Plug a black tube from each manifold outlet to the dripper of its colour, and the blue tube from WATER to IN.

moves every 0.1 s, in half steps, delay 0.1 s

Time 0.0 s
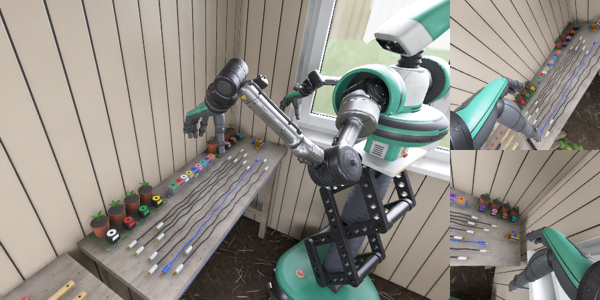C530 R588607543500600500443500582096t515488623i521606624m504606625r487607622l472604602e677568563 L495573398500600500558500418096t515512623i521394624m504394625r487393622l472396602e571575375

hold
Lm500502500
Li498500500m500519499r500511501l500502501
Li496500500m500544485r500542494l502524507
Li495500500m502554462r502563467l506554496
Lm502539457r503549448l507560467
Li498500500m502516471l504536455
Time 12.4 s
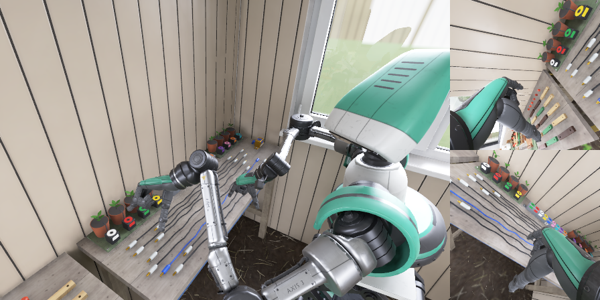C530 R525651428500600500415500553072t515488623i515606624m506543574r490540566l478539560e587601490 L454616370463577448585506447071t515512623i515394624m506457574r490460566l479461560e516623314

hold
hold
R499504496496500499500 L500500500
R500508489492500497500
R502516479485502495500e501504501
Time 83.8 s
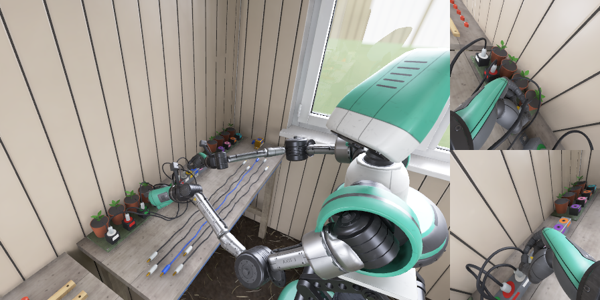C530 R463659494420559502505504600000t518539607i519553608m506545562r490543556l478542551e584622479 L436657448462544581584481550000t518460607i519446608m507455562r490457556l478458550e529648358

Rt503523483i505479484 Lt504474480i506524481
Rt504525480i505477481 Lt504472477i506526478
Rt504527478i506475479 Lt505471475i507526476
Rt505529475i507474476
Lt505472476
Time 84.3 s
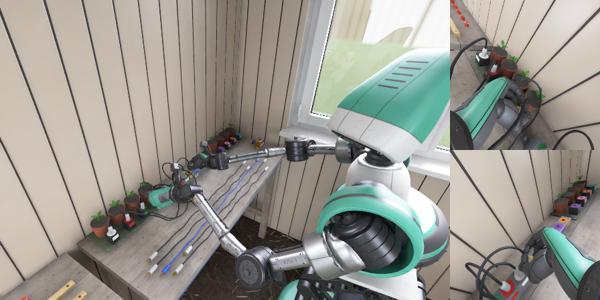C530 R464659493419559502505504600000t518540607i519553608m506545562r490543556l478542551e584623479 L436657448461543581584481550000t519459606i519446607m507455562r490457556l478458550e529648357

Li507527477
R496514504 L499520504
R494520506 L499504504
R493526507 L497488503496500499500
R493528507 L496486501489500503500
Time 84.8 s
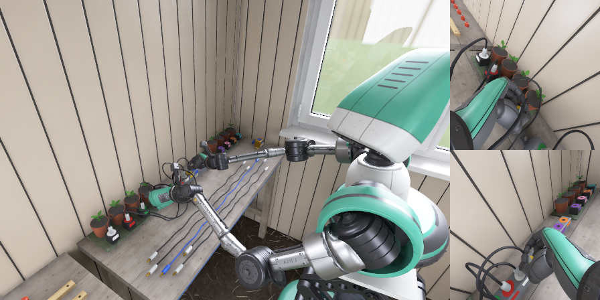C530 R464660494419559502505503600000t518540607i519553608m506545562r490543556l478542551e584623479 L436657448462544581584480550000t518459606i519446608m507455562r490457556l478458550e529648358

R496532507 L496488499484500507500t504473477i506526478
R498536507 L497502500t504476481i506523482m500500499r499499499l500500499
R498542507i507473477 L496510501t503480485i505520486m500499498r499499498l500499499
R498544507t505528477 L496518504t502484489i504516489
R498546507 L494522503t501485490i503515490m499500500
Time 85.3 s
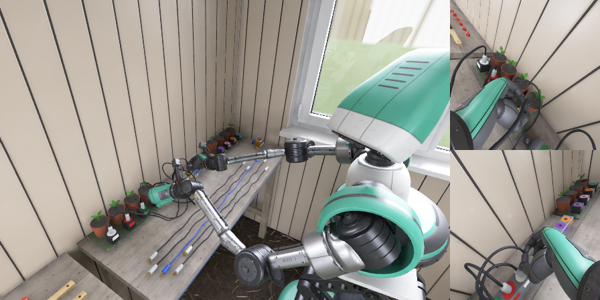C530 R462661494419558502505503600000t518541606i519554607m506545562r490543556l478542551e582623477 L436656447460549578585487551000t518459607i519446608m507454561r490456555l478457550e528647358

R498546507i506473479 L494524503497500500500m500501501r500500501l500501501
L494526503t502483489i504516489m500501502
L494526506t502480486i504519486l501501501
R498546507 L494526506t503478484i505521484
Lt504476481i506523482
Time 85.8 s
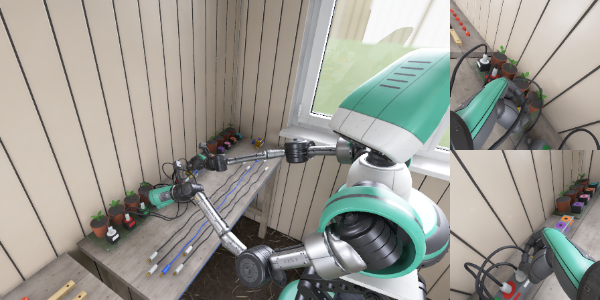C530 R462661494419558502505503600000t519541605i520554606m506545562r490543556l478542551e582623477 L436657447460548578585488551000t518460607i519446608m506455562r490456555l478458550e529647358

Lt504473478i506525479
Lt505471476i507527477
hold
hold
R497548508 L494508506e493496496
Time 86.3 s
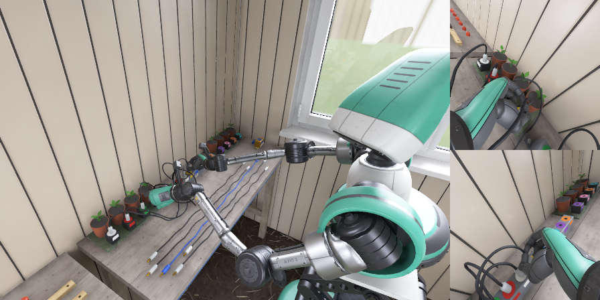C530 R462661494419558502505503600000t519541605i520554606m506545562r490543556l478542551e582624477 L436657447460549578585488551000t519459606i519446608m506455562r490456555l478458550e529647358

R496550510e497504494 L494492506499500499500
R496554510 L490490507501500504500
R497550508 L490494507507500510500t504475479i506525480
Rt504528480 L493508507506500509500t503478483i505522483m500499498r500499499l500499499
L494516506t502482487i504519487r500499498
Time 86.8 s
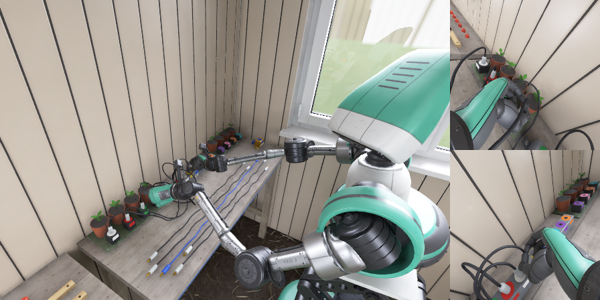C530 R462662495419558502505503600000t519541604i520554606m506545562r490543556l478542551e582623477 L436655447458545579585490551000t518459607i519446609m506455562r490456555l478458550e528647357

L494522506t501485490i503515490r500500499
L493526504m500500501
L493526504t502485489r500500501l501501501
L493526504m500501502
Lt502483488i503517488
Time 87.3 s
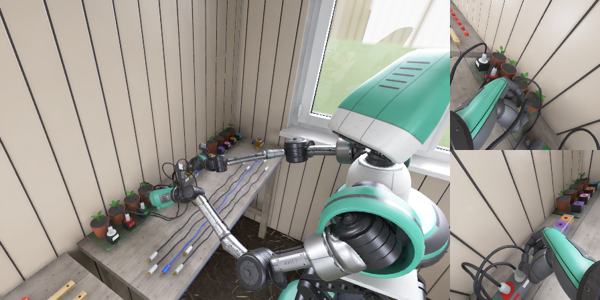C530 R462662495419558502505503600000t519541604i520554606m506545562r490543556l478542551e582623477 L436658447458544579586491551000t518460607i519446609m506454562r490456555l478458550e529649357

Lt502480486i504519486r500501500
Lt503478483i505521484
Lt503475480i505523481
L491518506t505472476i507526477
L490526507t505471475i507527476
L490532507
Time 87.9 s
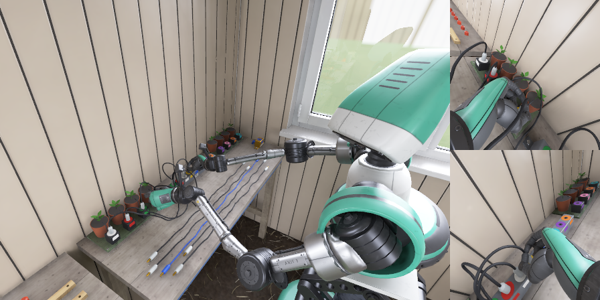C530 R462662495419558502505503600000t519541604i520554606m506545562r490543556l478542551e582623477 L436659447458544579586491551000t518459607i519446608m506455563r490457555l478458550e530649357

L490536507
L489542508
L489546508
L489548505
L489548503
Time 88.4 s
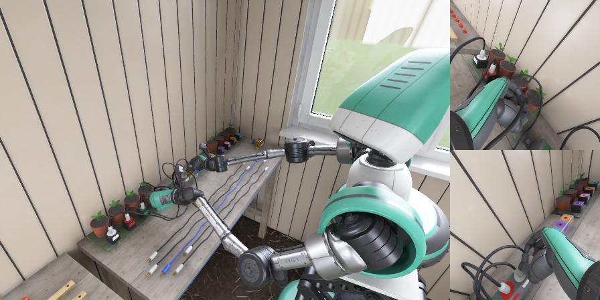C530 R462662494419558502505503600000t519541605i520554606m506545562r490543556l478542551e582623477 L435660449457543580586492551000t518459606i519446608m506455563r490457555l478458550e530648359

L486552503
Rt504528479
hold
hold
R493532507t503525482i505476483m500499501r500500501l500500501 L489536503t504474480i506524481m500500501r500500501l500500501
R493518507t501512493i502489493m500499505r500498503l500500503 L489522503t501488491i502512492m500501505r500500503l501502502e489492491
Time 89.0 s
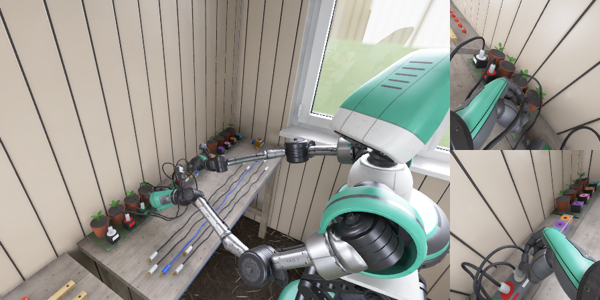C530 R462662494419558502505503600000t519541605i520554606m506545562r490543556l478542551e582623477 L435661449457542580586492550000t519459606i519446607m506455563r490457555l478458550e530648359

R493508507t499496501i499505500m500499509r500499505l501498506 L489510503t499504499i499495499m500499507r500502508l501503505
R496498504t499489502i498511502m500501507r500499505l501498507 L492500500t499511502i498488501m500501509r500502505l501502508
R508494503t499487503i498513502m500500505 L500494486t499512503i498487501m500501507
R525492500t499492503i499505502m500499504r500500502l501499503 L512490469500500500500t499506502i499496501r500500502l500500503
R545490498503496494500t499494500i499504500r500500502l500500501 L529480450497502500500t499505499i499496500l500500501
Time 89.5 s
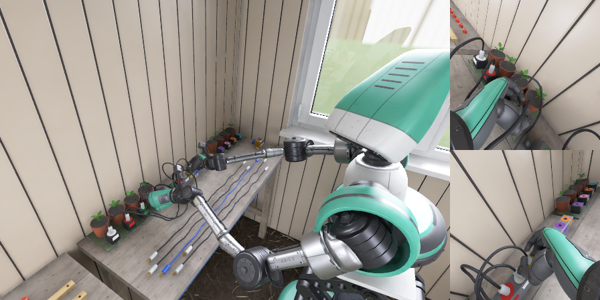C530 R462661495420560502506504600008t518531607i518563608m507545571r490541562l478540558e583623479 L434660448458545579585491551008t518469607i518436607m506456573r490459562l479461558e528648357

R557486498506492489500t499495500i499505500r500500502l500500501 L539468434494504500500t499506499i499493500r500500502
R551486495509488480500t500496499r500500502 L545452426489506500500t499505499r500500502e500506417
R541490494512484475500 L548444426480510500500t500502500i500497500e493494415
R530490493513482473500r500499501 L545442426475512500500r500501501e486482419
R526490495515482472500r500499501 L538448424470516498500
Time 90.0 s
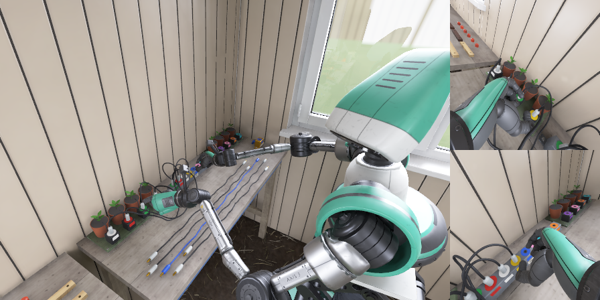C530 R474658494427569500498498600017t517524606i517570608m507543574r490541565l478539560e592621488 L444651432461551577587495549018t517476606i517429607m506456574r490459565l479461559e529650339

R521490493513482471500e503472514 L523456425468518498500
R520490495513482471500e500470511 L508470428465518498500
R520492495515482472500e501474510 L496482432462518498500
R520492495515482472500 L486488436462518498500
R521492493513482473500 L481496440463518499500
